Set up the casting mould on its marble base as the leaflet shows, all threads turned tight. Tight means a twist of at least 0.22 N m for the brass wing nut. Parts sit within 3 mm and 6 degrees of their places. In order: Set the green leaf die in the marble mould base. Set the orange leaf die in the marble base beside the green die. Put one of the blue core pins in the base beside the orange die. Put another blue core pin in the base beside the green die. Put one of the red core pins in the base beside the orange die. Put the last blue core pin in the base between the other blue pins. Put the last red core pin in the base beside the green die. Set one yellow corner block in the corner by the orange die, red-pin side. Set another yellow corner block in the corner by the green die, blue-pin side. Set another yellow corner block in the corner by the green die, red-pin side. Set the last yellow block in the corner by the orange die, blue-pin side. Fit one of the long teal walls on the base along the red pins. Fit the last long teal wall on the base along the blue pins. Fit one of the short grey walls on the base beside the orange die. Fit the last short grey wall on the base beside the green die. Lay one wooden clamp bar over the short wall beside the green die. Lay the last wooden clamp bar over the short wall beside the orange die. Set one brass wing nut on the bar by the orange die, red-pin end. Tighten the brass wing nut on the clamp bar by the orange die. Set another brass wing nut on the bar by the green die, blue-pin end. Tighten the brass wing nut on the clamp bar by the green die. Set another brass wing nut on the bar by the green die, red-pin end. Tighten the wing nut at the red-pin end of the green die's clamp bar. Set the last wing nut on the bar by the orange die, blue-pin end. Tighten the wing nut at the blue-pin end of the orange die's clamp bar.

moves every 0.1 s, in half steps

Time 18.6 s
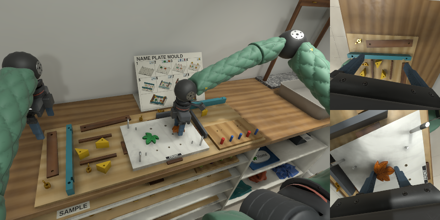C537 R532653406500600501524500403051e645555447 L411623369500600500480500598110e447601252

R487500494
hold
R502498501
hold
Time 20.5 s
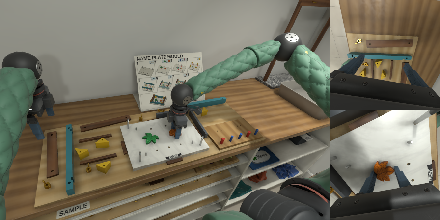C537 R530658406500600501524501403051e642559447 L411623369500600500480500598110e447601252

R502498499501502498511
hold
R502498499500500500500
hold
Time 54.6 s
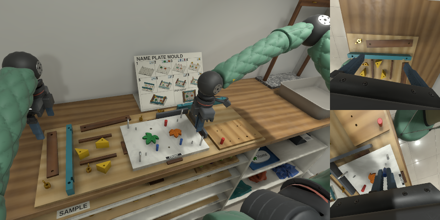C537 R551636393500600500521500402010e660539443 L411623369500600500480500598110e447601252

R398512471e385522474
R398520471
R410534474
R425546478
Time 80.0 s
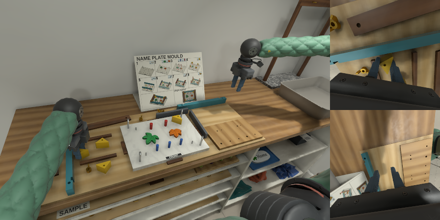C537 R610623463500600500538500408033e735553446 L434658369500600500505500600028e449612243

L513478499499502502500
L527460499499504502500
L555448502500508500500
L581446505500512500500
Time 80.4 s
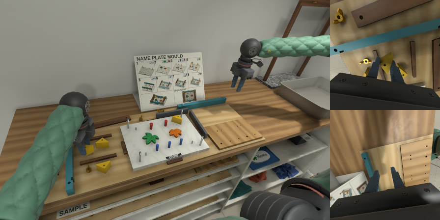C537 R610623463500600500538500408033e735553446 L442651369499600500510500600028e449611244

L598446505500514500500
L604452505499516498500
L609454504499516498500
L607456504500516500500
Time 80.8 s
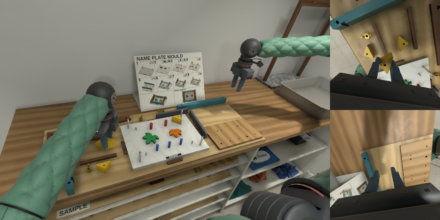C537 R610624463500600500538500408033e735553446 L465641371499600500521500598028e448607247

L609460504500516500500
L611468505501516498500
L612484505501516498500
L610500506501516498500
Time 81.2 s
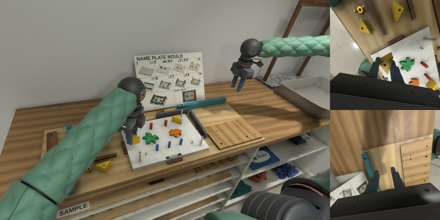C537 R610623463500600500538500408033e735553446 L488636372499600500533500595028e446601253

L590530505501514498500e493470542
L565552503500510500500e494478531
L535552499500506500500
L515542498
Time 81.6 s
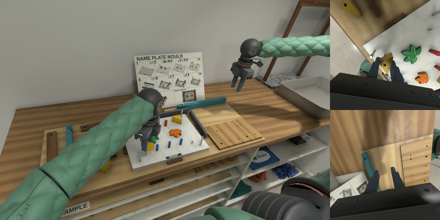C537 R610624463500600500538500408033e734553446 L499647373499600500539500592028e445598259

L504520499501500498500
L502504499
hold
hold
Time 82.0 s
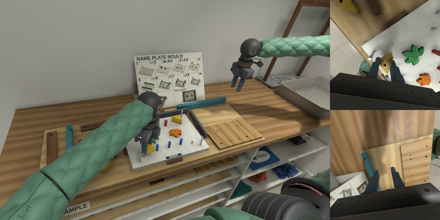C537 R610623463500600500538500408033e735553446 L499649373500600500539500592028e445599259

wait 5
L502498499
hold
hold
L501496498
hold
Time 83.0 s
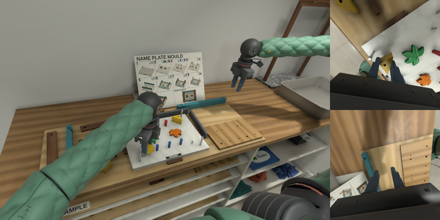C537 R610623463500600500538500408033e735553446 L499649372500600500539500592028e445599259

hold
L502500499
L501504498
L498506499
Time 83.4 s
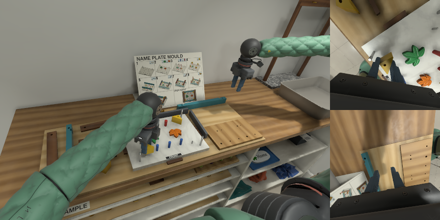C537 R610623463500600500538500408033e735553446 L499649372500600500539500592028e445599258

L500506500498500499500
L502508499
L502508499500500500500
L502508499
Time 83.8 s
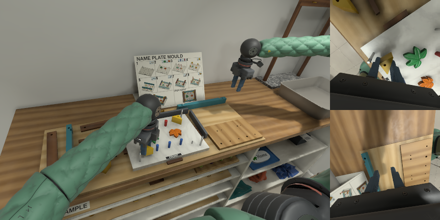C537 R610624463500600500538500408033e735553446 L499652373500600500539500592028e445599259

L502506499
L502506499
L502504499
L502502499
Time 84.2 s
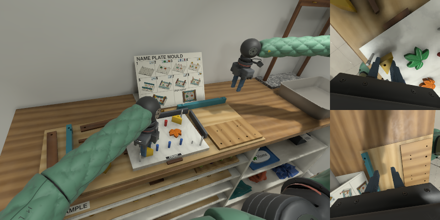C537 R610623463500600500538500408033e735553446 L499654373500600500539500592028e445600259

L502498499500500500510
L502498499500500500505
hold
hold
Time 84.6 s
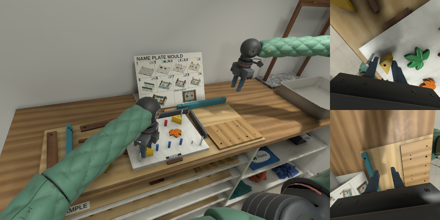C537 R610623463500600500538500408033e735553446 L499654372500600500539500592033e445600259

hold
hold
L502478499
L502458499
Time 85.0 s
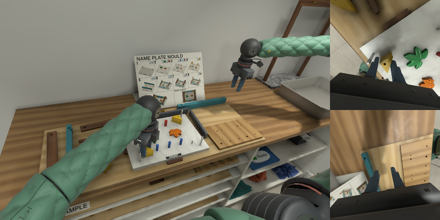C537 R610623463500600500538500408033e735553446 L499652372500600500539500592033e445600259

L502444499
L498436499
L484440504500494500500
L466448510500486500510
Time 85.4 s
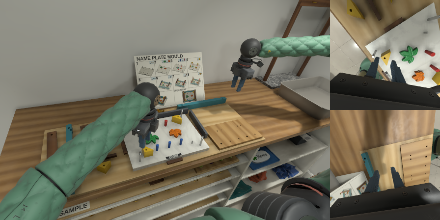C537 R610623463500600500538500408033e735553446 L496639373500600500536500593033e445598259

L440470517500476500500
L418492522500470500500
L409510523499466502500
L404520526499464502500e499498504
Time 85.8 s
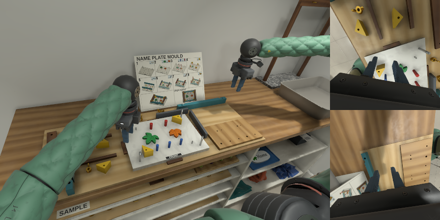C537 R610623463500600500538500408033e735553446 L478639378500600499514501599043e446599257

L408528525501466502500e500492508
L408530525501466502500e497498512
L415528523500468500500e496498514
L422528521500472500500e496492522
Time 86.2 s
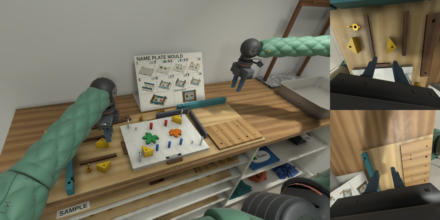C537 R610623463500600500538500408033e735553446 L458646384501600500489501599043e445599258

L442518516501478502500
L464510509501486502500
L484502504
L496498501499498502500
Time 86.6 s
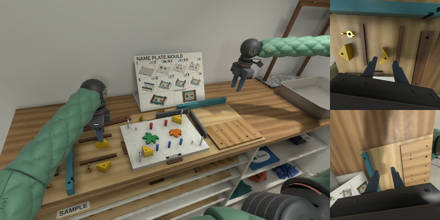C537 R610623463500600500538500408033e735553446 L451649386500600500480500598043e445599259

L502496499
hold
L502496499
hold
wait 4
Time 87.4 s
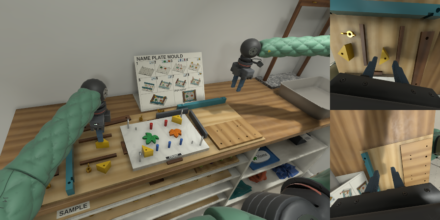C537 R610623463500600500538500408033e735553446 L451649386500600500480500598043e445599259

L502508499
L504520499502500501500
L504530501
L504534501
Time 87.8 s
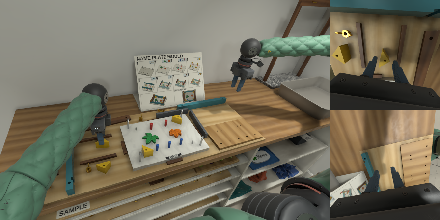C537 R610623463500600500538500408033e735553446 L451654386500600500480500598043e445600259

L502530499
L502520499
L502508499
hold
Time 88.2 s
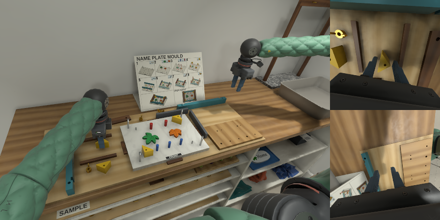C537 R610623463500600500538500408033e735553446 L451659386500600500480500598043e445601259

hold
L502496499500500500460
L502496499500500500460
L502496499500500500460
hold
L502496499500500500490
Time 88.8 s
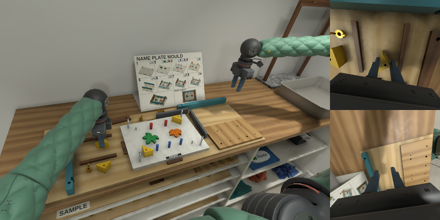C537 R610623463500600500538500408033e735553446 L451659386500600500480500598028e445601259

L502496499500500500490
L502496499500500500490
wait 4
L507478504500494500500
L518460511500486500500
L538444522500472500500
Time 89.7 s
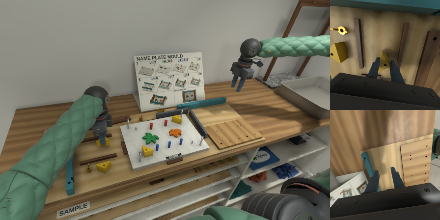C537 R610623463500600500538500408033e735553446 L453655387500600500475500597028e445599260

L555438533500458500500e494458552
L567434543500446500500e495446565
L570436548500442500500e497444567
L574438549500438500500e499446574
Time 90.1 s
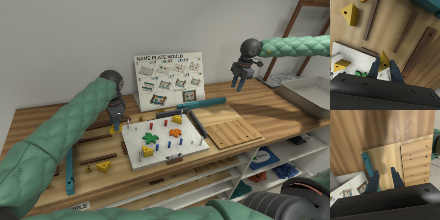C537 R610624463500600500538500408033e735553446 L466642396500600500441500581028e444590271

L574446549500438500500e501446573
L573470546500440500500e503452573
L563502542502448499500e505464568
L546538529502462499500
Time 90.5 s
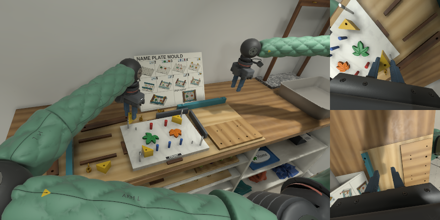C537 R610623463500600500538500408033e735553446 L480636406500600500413499549028e445580285

L529558516500476500500
L513556506
L506538502
L502518499502498501500
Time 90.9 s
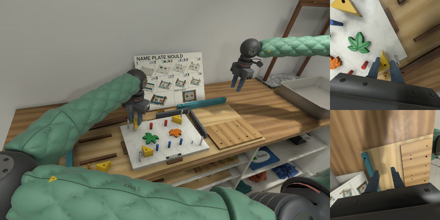C537 R610624463500600500538500408033e735553446 L484648409500600500408500539028e444582289

hold
L502496499500500500500
hold
R502498501
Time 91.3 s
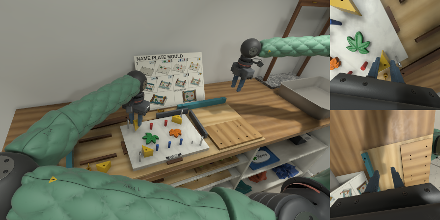C537 R610623463500600500538500408033e735553446 L484649409500600500408500539028e444582289

hold
hold
hold
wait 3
L504500499
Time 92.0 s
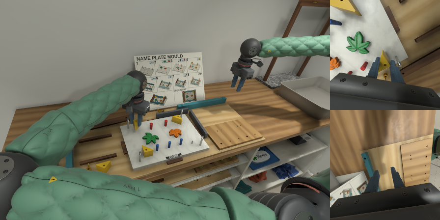C537 R610623463500600500538500408033e735553446 L484649409500600500408500539028e444582289

L504502499
L504506499
L502506499
L502506499
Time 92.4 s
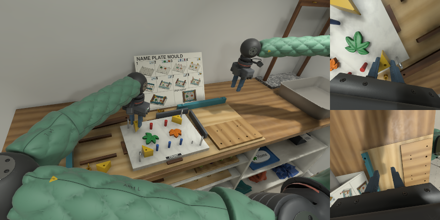C537 R610623463500600500538500408033e735553446 L484651409500600500408500539028e444583289

L502506501
L502506501
L502506499e502494515
L502506499
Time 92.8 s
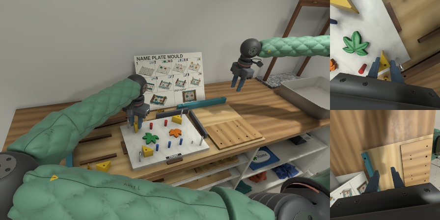C537 R610624463500600500538500408033e735553446 L484653409500600500408500539028e444583290

L502506499
L502504499
hold
L502498499500500500510
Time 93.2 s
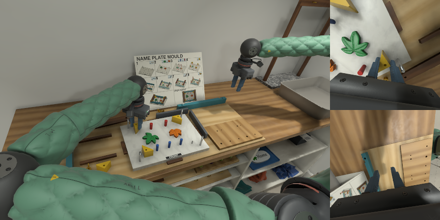C537 R610623463500600500538500408033e735553446 L484654409500600500408500539028e444583290

L502498499500500500505
hold
hold
hold
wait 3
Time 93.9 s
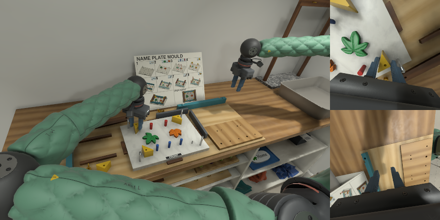C537 R610623463500600500538500408033e735553446 L484654409500600500408500539033e444583290

L502476499
L502454499
L502440499
L500440492500504500500
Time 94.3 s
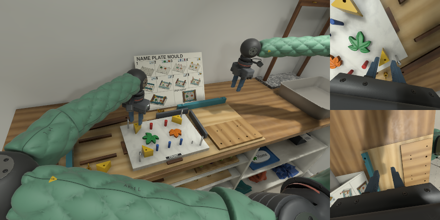C537 R610623463500600500538500408033e735553446 L484645409500600500408500539033e444582289

L489450470500512500500e500496475
L478468442500522500510
L468486417500532500500
L460500400500538500500
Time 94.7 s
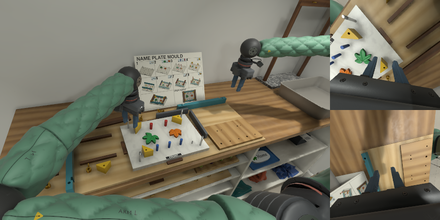C537 R610623463500600500538500408033e735553446 L478640395500600501417500556043e444586276

L457510397500540500500
L459512398498540501500
L459514396498542501500
L461516399500542500500
